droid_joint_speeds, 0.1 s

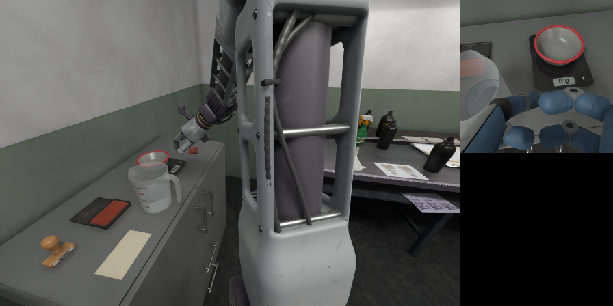R joints 38 9 119 61 44 -12, 810 -193 181, 65 27 -71, 36 -93 -1, 0, tips 0 0 146, 18 11 109, -18 11 109, -18 -11 108. Torso joints 316. Base. Camera 299 120 466, 57 -67 -48, -76 -65 0

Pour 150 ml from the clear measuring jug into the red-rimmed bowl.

[0.05, -0.44, 0.69, 0.60, 0.13, -0.78, 1.00, 0.000, 0.000, 0.000, 0.000, 0.000, 0.000, 0.000, 0.000, 0.000, 0.000, 0.000, 0.000, 0.000, 0.000, 0.000, 0.00]
